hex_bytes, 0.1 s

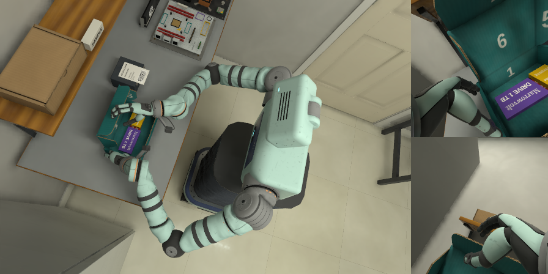R -131 890 322, -80 48 -38, -56 -81 16, 48, tips 12 10 104, 18 72 104, 4 70 106. L -137 1061 235, 7 95 29, 97 0 -23, 81, tips 13 8 104, 17 -85 105, 4 -85 106. Base. Camera 1961, 18 94 29, 98 -19 0

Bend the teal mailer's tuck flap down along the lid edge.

80D83A7D989A7D98675D48008008008008008008008008008008008008008008002E98058127F9800800800800800800800800800
